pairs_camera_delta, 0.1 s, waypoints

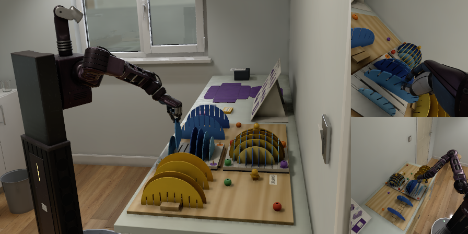R 3 15 1666, 12 97 23, 97 -6 -24, 0, tips 18 33 104, 19 44 104, 5 33 54, -8 32 49, -18 32 46. Base. Camera 683, -6 -95 -30

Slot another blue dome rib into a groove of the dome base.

position x=+1 y=+25 z=+8 rotation rx=-0.2 ry=+0.3 rz=+0.1 thumb thumb_x=+0 thumb_y=+9 thumb_z=-3 index index_x=-2 index_y=-9 index_z=-4 middle middle_x=+0 middle_y=+0 middle_z=+0 ring ring_x=+0 ring_y=+0 ring_z=+0 little little_x=+0 little_y=+0 little_z=+0 | base forward=+0 left=+0 turn_left=+0.1
